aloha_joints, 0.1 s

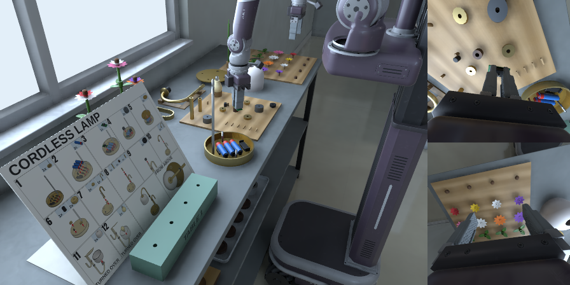R joints 39 25 31 100 0 24 -39, 340 -414 988, 0 0 -100, 0 100 0, 94. L joints -10 42 39 88 2 10 54, 407 123 865, 0 0 -100, -71 70 0, 14. Torso joints 819. Base. Camera 25 1161 1421, 35 -76 -55, -91 -42 0
[-0.182, 0.736, 0.685, 1.542, 0.030, 0.179, 0.947, 0.15, 0.678, 0.430, 0.547, 1.753, 0.002, 0.413, -0.680, 1.00, 0.819, 0.000, 0.000, 0.000]

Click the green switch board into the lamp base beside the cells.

[-0.057, 0.669, 0.736, 1.644, -0.016, 0.099, 0.866, 0.07, 0.678, 0.430, 0.547, 1.754, 0.001, 0.412, -0.678, 1.00, 0.819, 0.000, 0.000, 0.000]
